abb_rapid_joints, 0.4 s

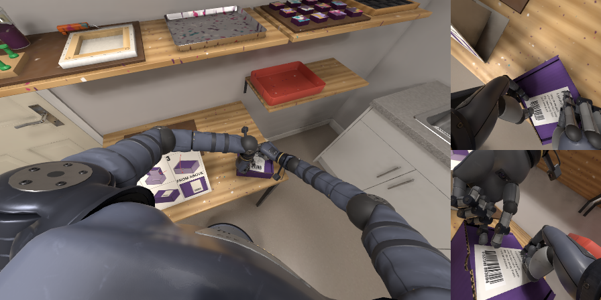R joints 49 14 -97 44 14 32 43, 572 34 84, 23 53 -82, 32 75 58, 0, tips 21 44 80, 17 51 125, 6 43 74, -10 40 66, -22 39 60. L joints 48 22 -83 84 -128 75 -1, 479 35 95, 27 -57 -77, 32 -70 63, 7, tips 15 -31 125, 15 -63 126, 6 -44 74, -10 -40 66, -21 -39 60. Torso joints 899. Base. Head 22 58. Camera 112 27 796, 49 20 -85, 37 -93 0
T_ROB_R: MoveAbsJ [48.9,14.4,-96.6,43.8,13.7,32.2,42.9], vmax, fine, tool0;
T_ROB_R: g_MoveTo 0.0;
T_ROB_R: Set_thumb [21.0,44.3,80.2];
T_ROB_R: Set_index [16.7,50.8,125.4];
T_ROB_R: Set_middle [5.9,43.3,74.3];
T_ROB_R: Set_ring [-10.3,40.0,66.4];
T_ROB_R: Set_little [-22.3,38.6,60.0];
T_ROB_L: MoveAbsJ [47.7,21.8,-82.7,84.3,-128.3,75.4,-0.9], vmax, fine, tool0;
T_ROB_L: g_MoveTo 7.4;
T_ROB_L: Set_thumb [15.2,-31.1,124.7];
T_ROB_L: Set_index [15.2,-63.0,125.5];
T_ROB_L: Set_middle [6.1,-44.0,74.3];
T_ROB_L: Set_ring [-10.0,-40.0,66.1];
T_ROB_L: Set_little [-21.4,-39.3,59.6];
Set_torso [899.0];
Set_base [0.0,0.0,0.0];
Set_head [22.0,58.1];

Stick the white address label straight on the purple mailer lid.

T_ROB_R: MoveAbsJ [48.9,14.1,-96.7,43.3,13.6,32.5,43.1], vmax, fine, tool0;
T_ROB_R: Set_thumb [21.8,44.5,80.8];
T_ROB_R: Set_index [15.7,54.8,125.4];
T_ROB_R: Set_middle [5.9,43.1,74.6];
T_ROB_R: Set_ring [-10.3,40.0,66.3];
T_ROB_R: Set_little [-22.3,38.6,59.9];
T_ROB_L: MoveAbsJ [47.7,20.9,-82.7,83.3,-128.3,75.0,-1.1], vmax, fine, tool0;
T_ROB_L: g_MoveTo 8.6;
T_ROB_L: Set_thumb [15.4,-31.2,124.7];
T_ROB_L: Set_index [14.5,-65.8,126.2];
T_ROB_L: Set_middle [6.1,-43.9,74.2];
T_ROB_L: Set_little [-21.2,-39.3,59.7];
Set_base [0.1,0.0,0.0];
